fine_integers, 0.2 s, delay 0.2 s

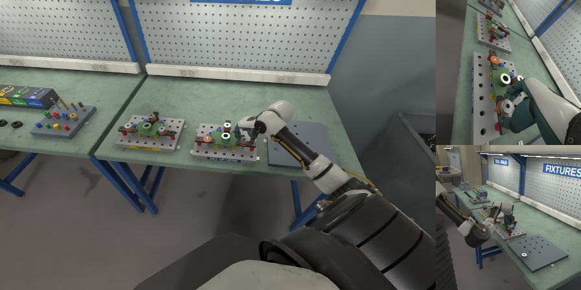R 452 -401 948, 0 0 -100, 96 28 0, 38, tips 15 20 124, 24 73 126, 7 73 125, -10 40 64, -22 39 57. Base. Head -30 50. Camera 58 -45 1535, 56 -32 -77, -50 -87 0
45218,-40066,94757,-18842,-25130,81,3835,1487,2007,12411,2388,7347,12560,650,7336,12537,-987,4014,6376,-2166,3910,5721,0,0,0,-5223,8714

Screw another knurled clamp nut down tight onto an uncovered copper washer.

45349,-40131,94848,-8480,-30266,90,3217,1487,2406,12411,2388,6747,12560,650,6836,12537,-987,4014,6576,-2066,3906,5894,-1,-4,-1,-5221,8714
